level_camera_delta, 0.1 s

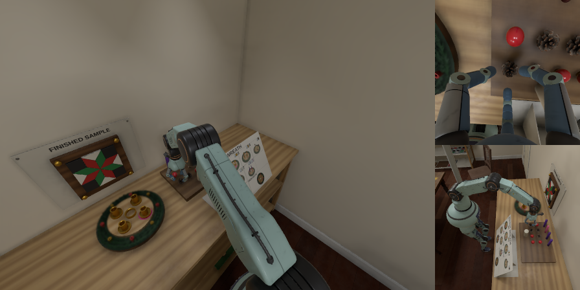R -211 699 633, -1 100 0, 93 1 38, 47, tips 0 -31 147, 27 16 147, -27 16 146. Base. Camera 782, 0 60 80, 100 0 0

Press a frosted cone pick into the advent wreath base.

R500500500500500500501i500500500m500500500 B500500500
